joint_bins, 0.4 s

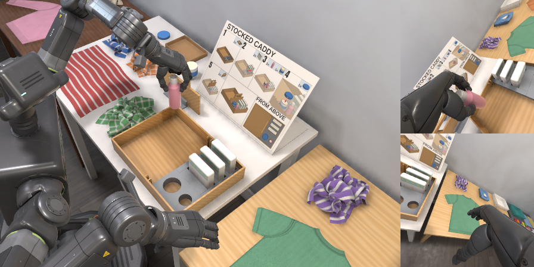R joints 47 119 -8 119 113 -71 23, 359 -403 1076, 0 0 -100, 100 0 0, 96, tips 15 -12 123, 21 106 124, 4 106 125, -13 107 122, -28 104 102. L joints 145 30 -98 103 99 -79 64, 471 53 1104, 0 0 -100, -98 18 0, 31, tips 15 -23 124, 24 -67 125, 6 -69 125, -10 -43 56, -22 -42 51. Torso joints 176. Base. Camera 281 -717 1805, 22 62 -76, 94 -33 1

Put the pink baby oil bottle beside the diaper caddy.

128 128 129 128 128 128 128 255 128 128 128 128 128 128 128 128 128 128 128 128 128 128 128 126 91 136 123 132 143 133 43 128 128 128 128 128 128 128 128 128 128 128 128 128 128 128 128 128 128 128
